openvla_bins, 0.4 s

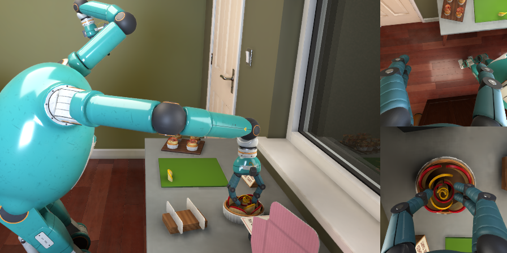R 181 238 1188, -1 98 17, -99 2 -16, 40, tips 0 -30 146, 12 28 147, -12 28 147. L -420 -340 1731, 33 90 28, -3 30 -95, 126, tips 0 75 145, 12 -74 147, -12 -74 147. Base. Camera 634, 5 -95 -30

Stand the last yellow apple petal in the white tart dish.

129 114 124 128 128 128 90 128 129 127 128 128 128 128 128 128 128 128 128 128 128 128 255 128 128 128 128 128 128 128 128 128 128 128 128
